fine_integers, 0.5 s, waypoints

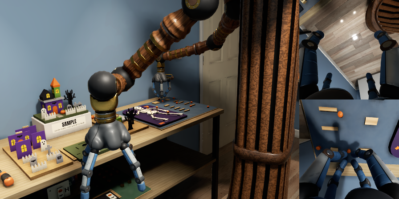R 712 -552 59, 0 1 -100, 84 54 1, 23, tips 0 -22 179, 22 0 179, 0 21 178, -22 0 179. L 217 618 127, 0 0 -100, 0 -100 0, 195, tips 0 110 179, 110 0 179, 0 -110 179, -110 0 179. Base. Camera -286 1164 559, 52 -81 -26, -85 -53 -4
71203,-55244,5866,-15124,-27524,-100,2332,0,-2177,17856,2193,3,17887,-3,2115,17843,-2204,14,17905,21691,61767,12734,-31415,7,41,19540,0,10974,17884,10974,0,17884,4,-10978,17882,-10978,3,17882,0,0,0

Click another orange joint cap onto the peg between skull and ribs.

70331,-55169,3843,-15123,-27530,-94,2372,0,-2188,17857,2215,4,17916,-3,2121,17822,-2238,15,17930,21709,61772,12717,-31416,8,35,19540,0,10974,17884,10974,0,17884,4,-10978,17882,-10978,3,17882,-2,-7,1
